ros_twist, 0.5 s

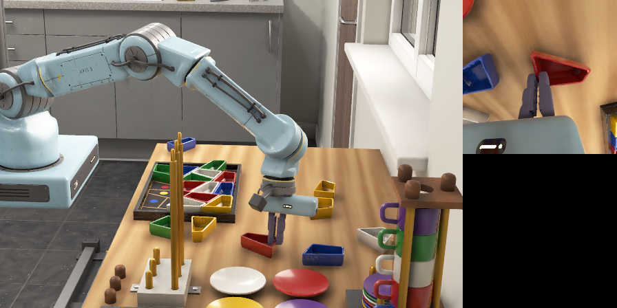R 652 -343 29, -4 -19 -98, -98 21 0, 4. Base. Camera 633 -1724 678, -5 94 -33, 100 5 1

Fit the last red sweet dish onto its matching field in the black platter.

twist: {linear: {x: 0.000, y: 0.000, z: 0.024}, angular: {x: 0.00, y: 0.00, z: 0.00}}
gripper: {position: 0.000}
cmd_vel: {linear: {x: 0.000, y: 0.000}, angular: {z: 0.000}}
